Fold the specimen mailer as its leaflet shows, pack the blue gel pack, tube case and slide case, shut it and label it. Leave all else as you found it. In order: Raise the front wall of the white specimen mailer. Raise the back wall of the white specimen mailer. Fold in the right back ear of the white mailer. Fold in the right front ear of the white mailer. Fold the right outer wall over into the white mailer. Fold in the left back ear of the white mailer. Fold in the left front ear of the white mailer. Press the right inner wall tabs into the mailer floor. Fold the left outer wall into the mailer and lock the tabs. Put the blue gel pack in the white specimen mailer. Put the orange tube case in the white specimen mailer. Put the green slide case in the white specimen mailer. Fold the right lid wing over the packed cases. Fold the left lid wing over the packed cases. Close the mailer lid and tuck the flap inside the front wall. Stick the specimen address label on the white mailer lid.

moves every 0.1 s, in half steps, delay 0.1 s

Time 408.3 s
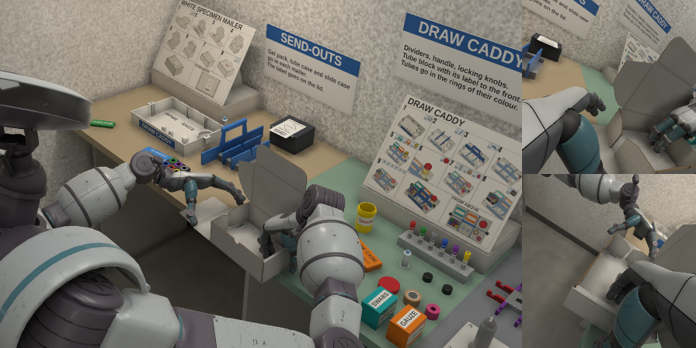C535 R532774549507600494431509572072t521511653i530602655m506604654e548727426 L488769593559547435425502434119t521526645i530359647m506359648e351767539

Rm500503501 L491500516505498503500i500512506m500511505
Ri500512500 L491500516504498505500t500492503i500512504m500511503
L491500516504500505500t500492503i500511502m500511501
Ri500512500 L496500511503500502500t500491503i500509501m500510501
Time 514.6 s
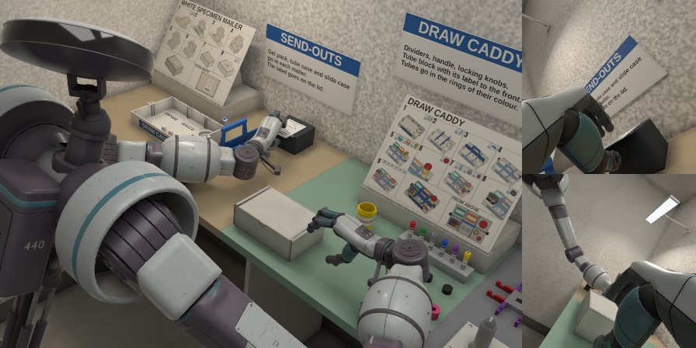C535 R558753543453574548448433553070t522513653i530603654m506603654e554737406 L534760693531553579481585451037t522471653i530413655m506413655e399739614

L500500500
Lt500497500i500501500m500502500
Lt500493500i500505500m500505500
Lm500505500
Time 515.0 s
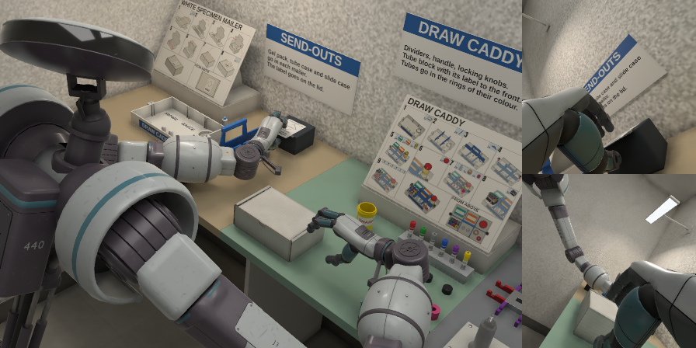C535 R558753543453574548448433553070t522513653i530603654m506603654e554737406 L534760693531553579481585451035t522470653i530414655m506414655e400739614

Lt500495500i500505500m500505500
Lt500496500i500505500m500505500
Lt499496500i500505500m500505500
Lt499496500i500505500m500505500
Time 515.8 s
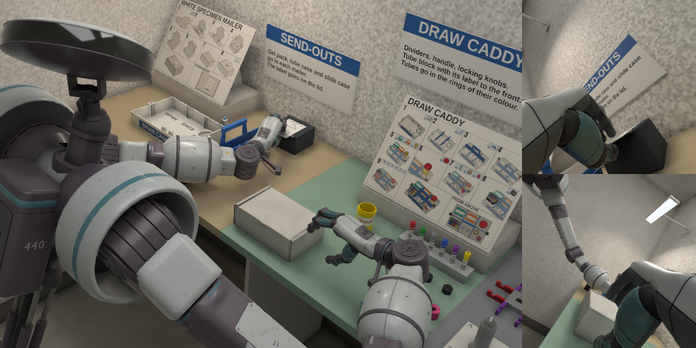C535 R558753543453574548448433553070t522513653i530603654m506603654e554737406 L534760693531553579481585451010t522457653i530427655m506427655e400739614

Lt500495500i500505500m500505500
Lt500495500i500506500m500506500
Lt500495500i500506500m500501500
Lt500496499i500502499m500502499
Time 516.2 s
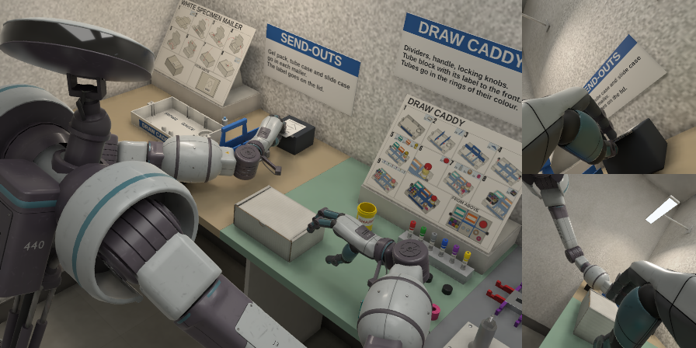C535 R558753543453574548448433553070t522513653i530603654m506603654e554737406 L534760693531553579481585451002t521454654i530432655m506431656e400739614

Lt500495498
hold
Li500502499
L500498500
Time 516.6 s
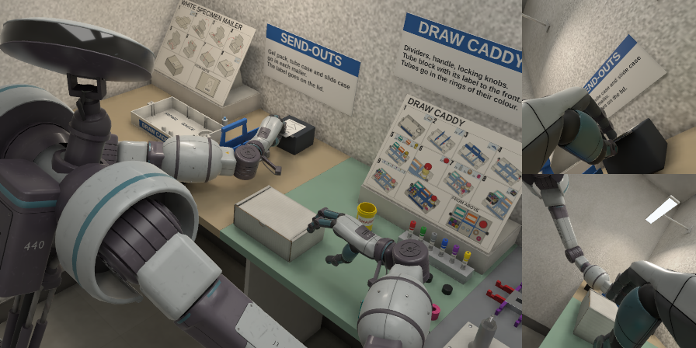C535 R558753543453574548448433553070t522513653i530603654m506603654e554737406 L534760693531553579481585451001t521453654i530432655m506431655e400739614

L500486500
L500472500e494486510
L498458499503500499500i500502499m500502499e493484512
L496450495506500497500e489486510
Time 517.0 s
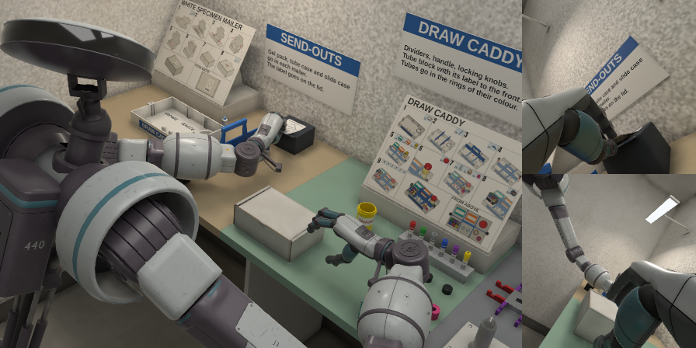C535 R558754544453574548448433553070t522513653i530603654m506603654e554737406 L534756694531552579481585451000t521451653i530433654m506432655e400738614

L492450490507500495500
L487452486509500496500
L486454485509500496500
L486456485508500498500
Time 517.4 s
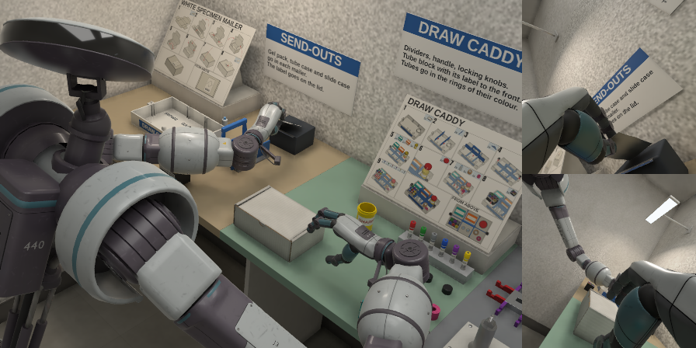C535 R558753543453574548448433553070t522513653i530603654m506603654e554737406 L532745691532547582483588456000t521451653i530433654m506432654e397736616

L492472490505500499500
hold
hold
hold
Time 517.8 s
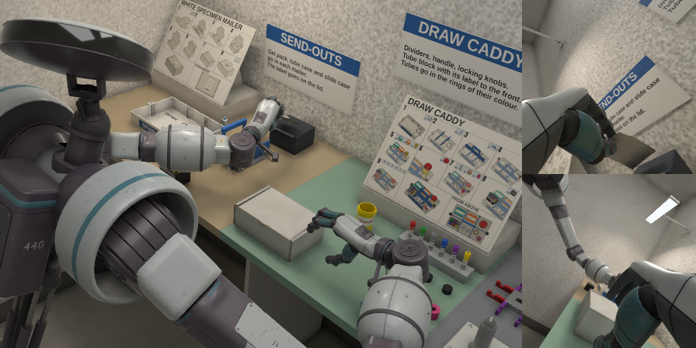C535 R558753543453574548448433553070t522513653i530603654m506603654e554737406 L531740690533544584484590459000t521451653i530433654m506432654e394735617

hold
hold
L498498499
hold
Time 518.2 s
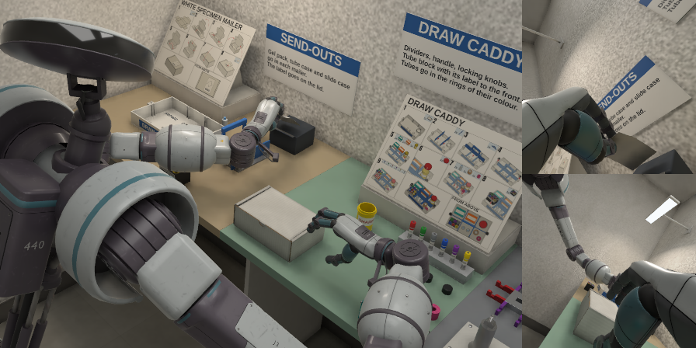C535 R558753543453574548448433553070t522513653i530603654m506603654e554737406 L531740690533544584484590459000t521451653i530433654m506432654e394735617

L499498502
hold
hold
hold
R500486523488502481500t500504500i500496500m500497500 L500468472503500499500e493490508
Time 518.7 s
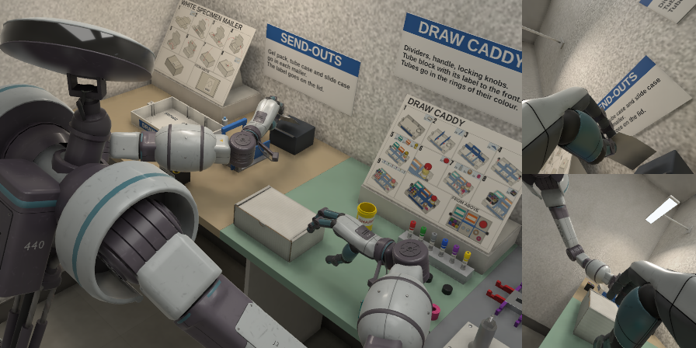C535 R558753543453574548448433553070t522513653i530603654m506603654e554737406 L531740690533544584484590459000t521451653i530433654m506432654e394735617

R498474547475504464500t500506500i500495500m500495500 L498436443e489484510
R498462559470504457500i500495500 L497420429504502500500e489484507
R497468556468504456500t500505500i500496500m500495500 L497432426504502500500e493494505
R499468557470506457500t500507500i500496500m500498500 L499446418504502500500e497500501
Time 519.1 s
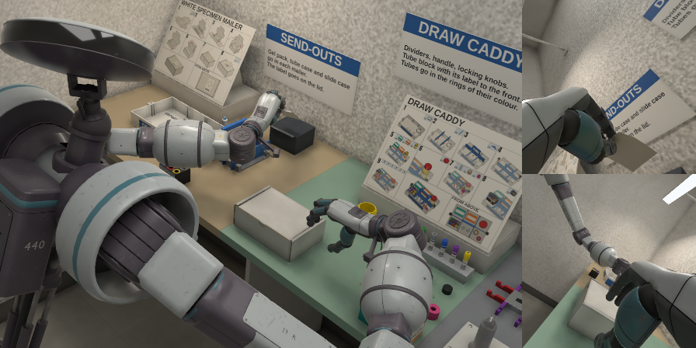C535 R558750551471588537438453563061t522517653i530599654m506599654e561729412 L531729680533542584484591461000t521451653i530433654m506433654e392732618

R499470557471506455500t499500500i500499500 L500460409504500500500e502506497
R498468559471504455500t500501500i500498500m500499500 L501474403505500499500e508514491
R496472558470504457500t500498500i501500500 L499492398505502499500e511522485
R496472558471506458500i501500500 L499498398506502501500e512526484
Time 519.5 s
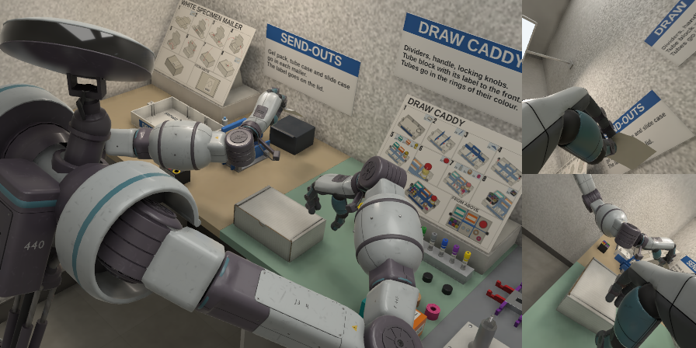C535 R560744562503599515431491572055t521520653i530596654m506597654e571717430 L530720661534539586484592465000t521451653i530433654m506433654e392734618

R498474555473506459500i500501500 L499498398506500501500e517526482
R499484534483504474500 L500502396504500500500e521528480
L500502396505500499500e525528477
L500502393505500499500e526528476
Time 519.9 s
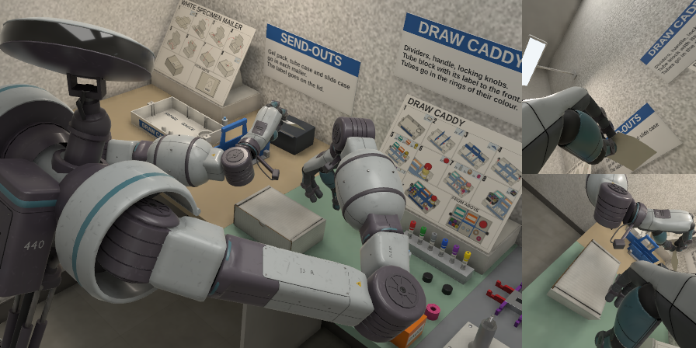C535 R561739572529596496436523573055t522520653i530596654m506596654e574709450 L530719639535536587483593468000t521451653i530433654m506433654e396739614

L501500392504502500500e530528473
R500500500 L500500393504502500500e532528473
L499504398504500500500e536530470
L499504398504500500500e540530468
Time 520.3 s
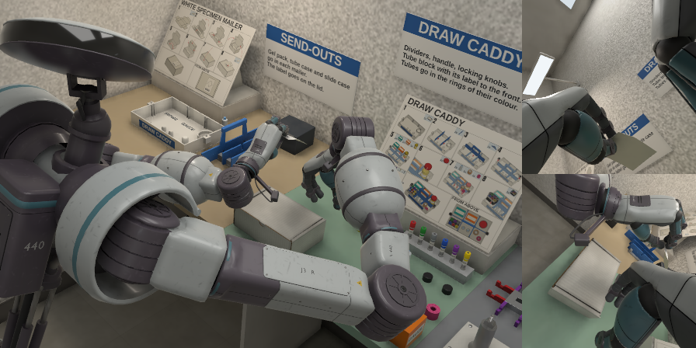C535 R561739571529596496436523573056t522520653i530596654m506596654e574709450 L530719616536532587483594472000t521451653i530433654m506433654e401745609

L499508398507500500500e539532465
L500524401e532534461
L502542406504502500500e527536458
L501560419507502500500e514542453
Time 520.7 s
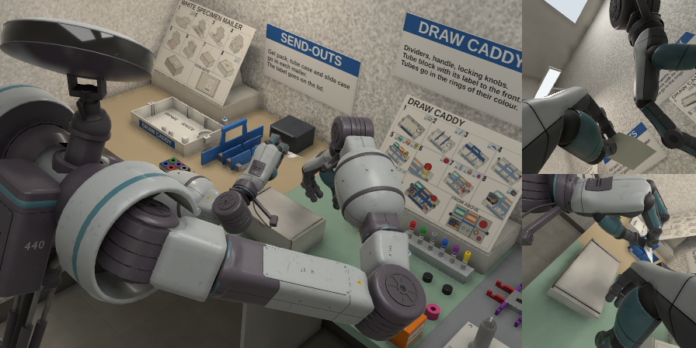C535 R561739572529596496436523573056t522520653i530596654m506596654e574709450 L529722595537529588483595476000t521451653i530433654m506433654e409752601

L500578433e493564433
L499584442504500500500e487560432
L499582446504502500500e490542450
L500552468
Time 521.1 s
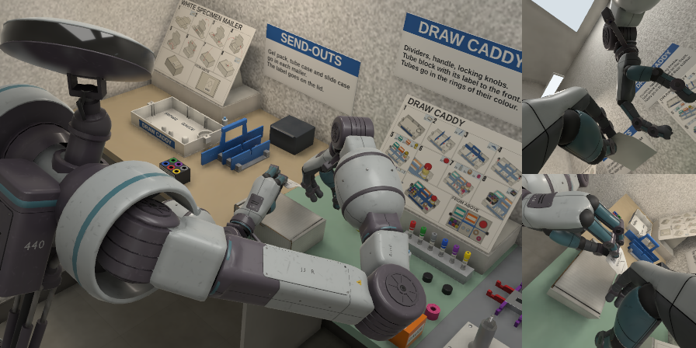C535 R561739572529596496436523573056t522520653i530596654m506596654e574709450 L529737579537526589482596479000t521451653i530433654m506433654e409763589

L502520489
hold
hold
R485504514 L498516499513504489500
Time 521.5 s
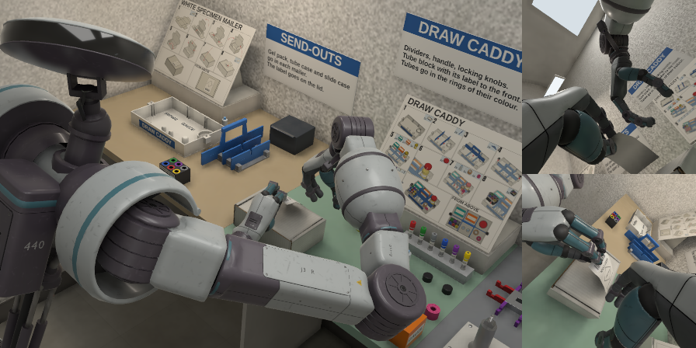C535 R561739572529596496436523573056t522520653i530596654m506596654e574709450 L529743575538524589483597481000t521451653i530433654m506433654e408766585

R469506528 L498532496523508481500
R462510538 L497536501518506485500
R462508538 L500524504
R464512534500498500500
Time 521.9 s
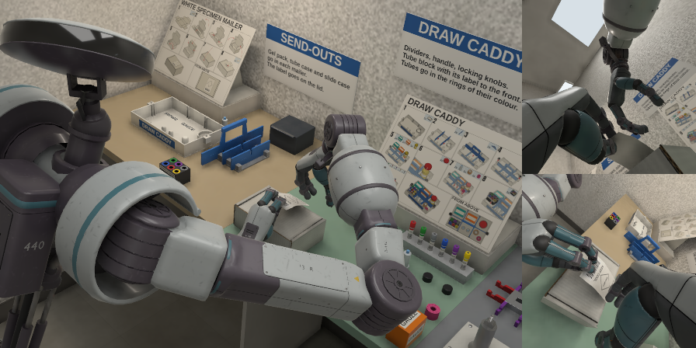C535 R556740577529596496436523573056t522520653i530596654m506596654e573711456 L529748575543511590491599492000t521451653i530433654m506433654e406766586

R469518528 L501504498
R479530520
R489544510
R496550502
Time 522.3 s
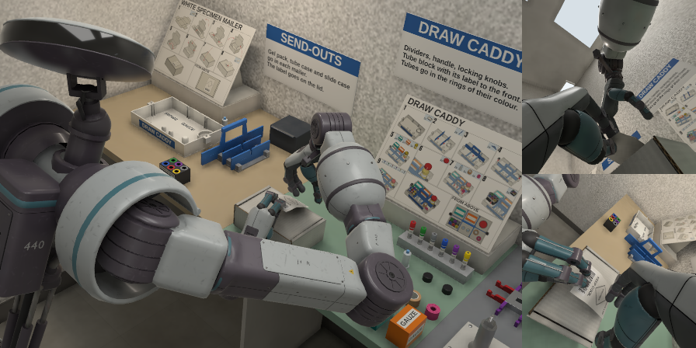C535 R550744583529596496435523572056t522520653i530596654m506596654e571713462 L529749575543510590492599493000t521451653i530433654m506433654e406766585

R500548500
R500536500
R500524500
R500518500
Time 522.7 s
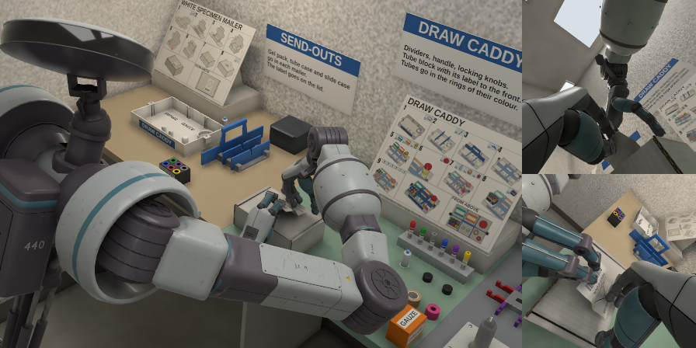C535 R549754584529596496435523573055t522520653i530596654m506596654e570718461 L529749575543510590491599493000t521452653i530433654m506432655e406766585

R501520498
L500500500
Li500500501
Lt500499500i500500501m500501500
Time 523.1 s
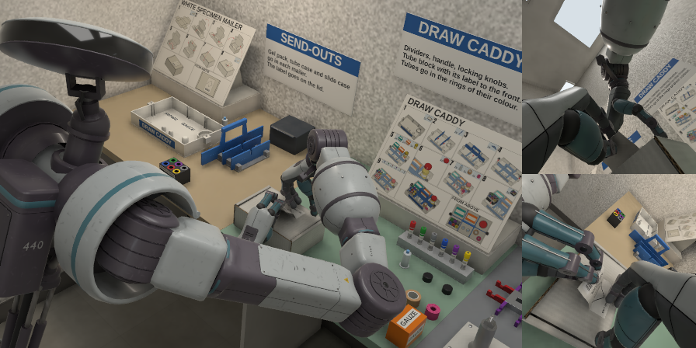C535 R549755584528596498435521573054t522520653i529593654m506596654e569719461 L529749575543510590491599493000t521453653i530433654m506431655e406766585

Ri501504501 Lt500501500i500500499m500499500
Ri501505502 Li500499499
Lt500501500m500498500
Ri502506502 Lt500502500i500498500
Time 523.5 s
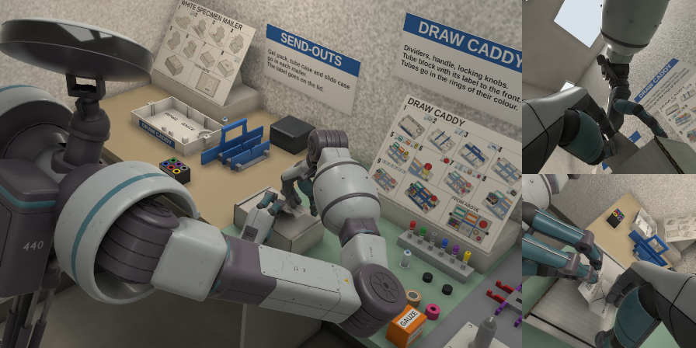C535 R549755584528596498435521573054t522520653i529593654m506596654e569719461 L529749575543510590491599493001t521454654i530433654m506431655e406766585

Lt500504500i500496500m500496500
Ri502507501 Lt500508500i500492501m500493500
Lt500512500i500489501m500491500
Ri501508501 Lt500512499
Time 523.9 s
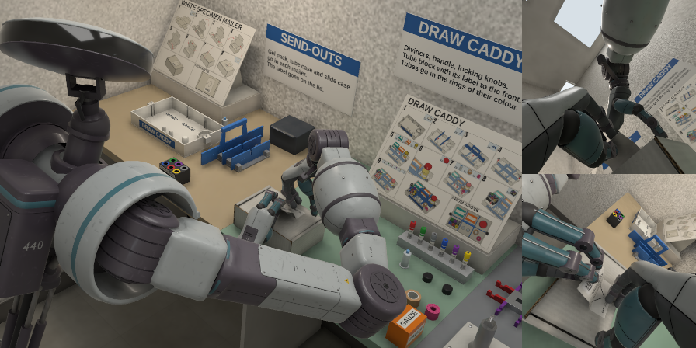C535 R549755584528596498435520573054t522520653i530593655m506596654e569719460 L529749575543510590492599493009t521457653i530429654m506427655e406766585

Lt500509499
hold
Ri502509501 L500500500
L492494490t500499500m500500499e499498502
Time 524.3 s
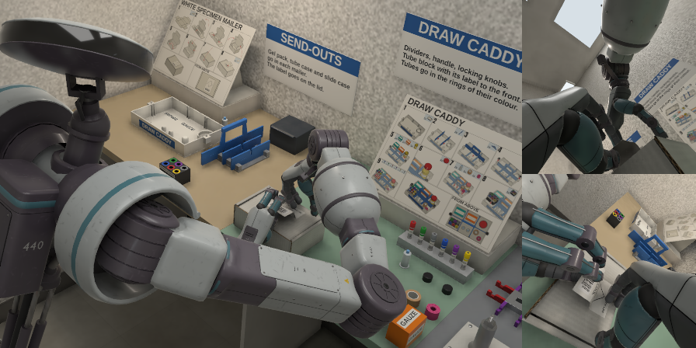C535 R549755584528596498435520573054t522520653i530594655m506596654e569719460 L529749575543510590492599493028t521469653i530420655m506420655e406766585

L480490479t500502500i500496500m500496499e495500501
Ri501510500 L466492464t500506500i500492500m500492500e479514485
L459498455t500507500i500489500m500489500e462534462
R501518498496500495500 L470500468t500505500i500491500m500491500e468530463
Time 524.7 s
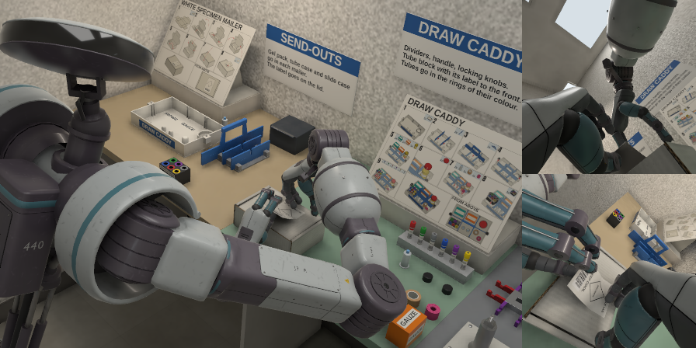C535 R549755584528596498435520573055t522520653i530594655m506596654e569719460 L525747570543510590491599493036t522473653i530417655m506417654e404767585

Ri501510501 L490502489t500502501
hold
Lt500499500
hold
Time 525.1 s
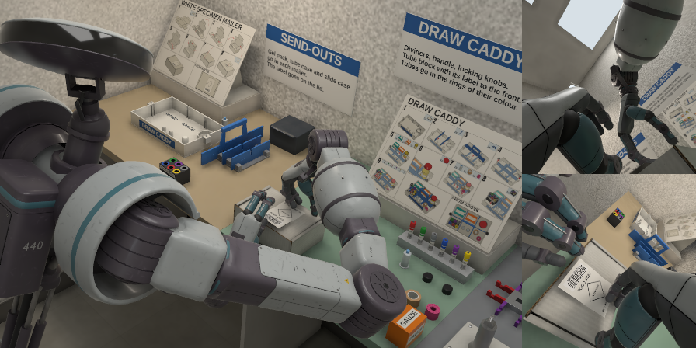C535 R549755584529596498435521573055t522520653i530595654m506596654e569719461 L520747566543510590491599493049t521477653i530408655m505408654e400771580

Ri501510502
L502502504
Ri501511502
Ri501511501
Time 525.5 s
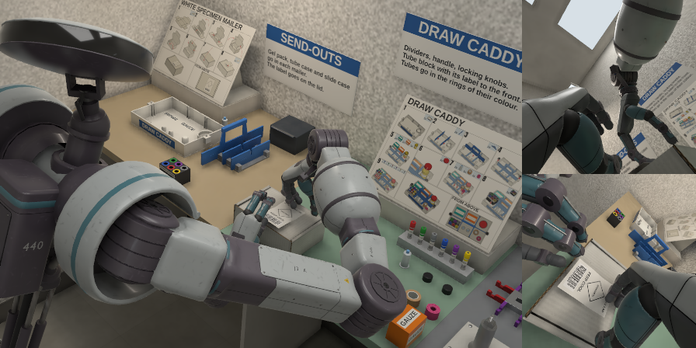C535 R549755584529596498435521573055t522520653i530595655m506596654e569719461 L521748566543510590492599493048t521476653i530408655m505408654e400771580

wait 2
Ri501512500 L503510502481502509500
L505516503462506517500
L503518502456508520500e487510486
Ri501512501 L505518503455508522500e492506490
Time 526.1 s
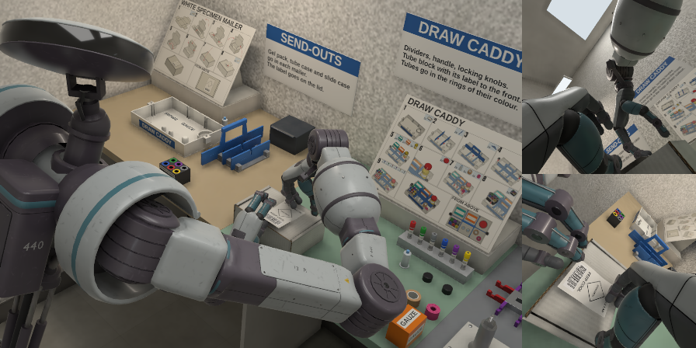C535 R549755584528596498435521573055t522520653i530595654m506596654e569719461 L521750566543525587485597480048t521476653i530408655m505408654e398772578

L506516506455508522500e495506488
Ri501512501 L506518506455508522500e497508489
R500520500 L508530510456508520500e498506492
L513540514458508520500
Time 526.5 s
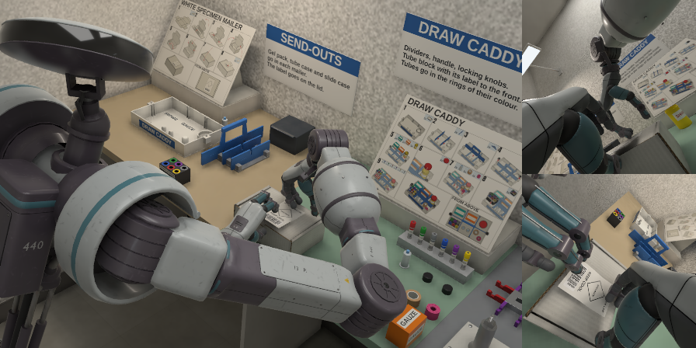C535 R549755584529596498435521573055t522520653i530595654m506596654e569719461 L522755566541558570468581451048t521476653i530408655m505408654e397774576

L509536512474504513500
L504526505
R498516499 L502524501
R496514495i501513501 L502522501
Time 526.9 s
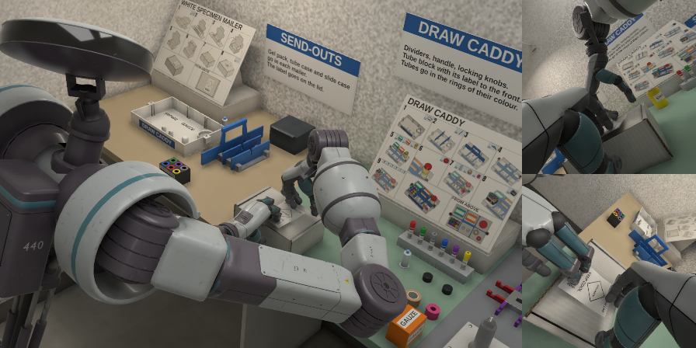C535 R549755584529596498435521573055t522520653i530595654m506596654e569719460 L523763567537574556459567438048t521476653i530408655m505408654e396775574

R486514487 L502514504
R478516478
R476516474
R478516473i503507500 Lm501502501
